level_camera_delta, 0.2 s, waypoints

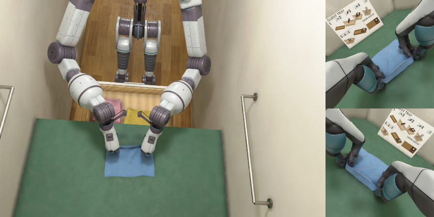R -83 1559 563, 5 99 12, 16 11 -98, 0, tips 24 52 152, 30 72 154, 6 63 154. L 81 1558 558, -5 99 12, 19 -11 98, 0, tips 21 -48 152, 36 -61 155, 6 -65 153. Base. Camera 2385, 10 88 46, 99 -11 0

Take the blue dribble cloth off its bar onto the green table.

R498502501500500500500t500520491i499486495m500493496 L501501501500500500501t503477491i492517492m501505498 B500500500
